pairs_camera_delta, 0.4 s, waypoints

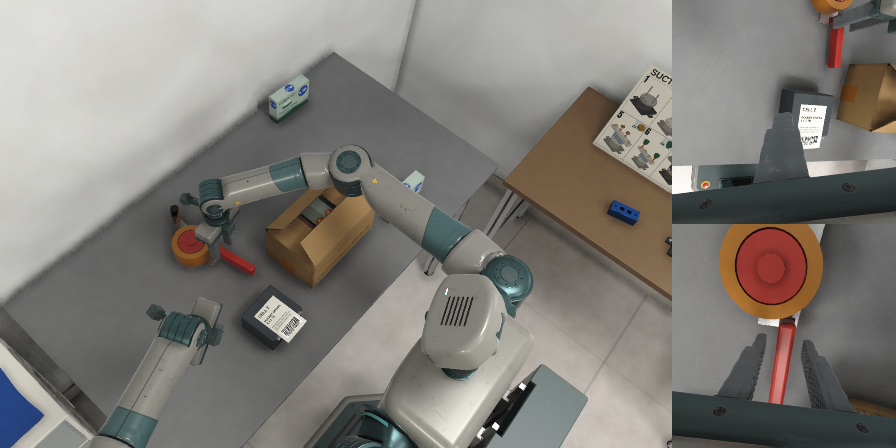R -316 67 1696, -8 51 85, 51 -72 48, 44. L -270 236 1388, 6 13 99, 33 -94 10, 0. Base. Camera 1574, 8 -51 -86

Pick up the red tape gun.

R: position x=-4 y=+22 z=+39 rotation rx=+0.4 ry=-0.5 rz=+0.3 | L: position x=-1 y=+0 z=+1 grip=+1 | base forward=+0 left=+0 turn_left=+0.0
